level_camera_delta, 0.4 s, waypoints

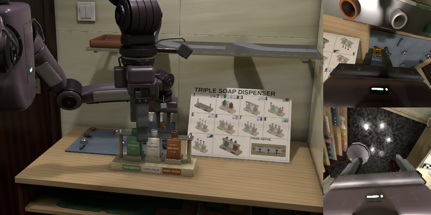R -42 275 834, 0 100 0, 15 0 -99, 110. L 11 568 1731, 1 95 32, -100 -1 8, 27. Base. Camera 721, 0 28 96, 100 -1 0

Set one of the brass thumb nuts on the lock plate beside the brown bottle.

R500500500 L563478428502481500496 B500500500
